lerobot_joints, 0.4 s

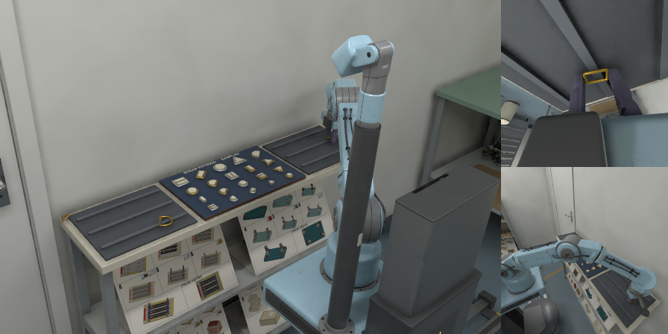R joints 40 61 -6 52 -16 78 -138, 567 -465 867, 2 0 -100, 94 -33 2, 33. Torso joints 478. Base. Camera -662 1002 1847, 65 -56 -51, -64 -77 3
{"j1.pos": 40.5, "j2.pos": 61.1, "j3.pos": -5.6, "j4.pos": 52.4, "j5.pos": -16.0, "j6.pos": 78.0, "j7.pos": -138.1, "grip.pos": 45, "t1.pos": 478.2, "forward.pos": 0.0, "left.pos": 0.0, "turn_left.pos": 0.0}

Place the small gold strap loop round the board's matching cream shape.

{"j1.pos": 39.9, "j2.pos": 58.4, "j3.pos": -5.6, "j4.pos": 53.8, "j5.pos": -16.8, "j6.pos": 79.5, "j7.pos": -138.6, "grip.pos": 32, "t1.pos": 478.3, "forward.pos": 0.0, "left.pos": 0.0, "turn_left.pos": 0.0}
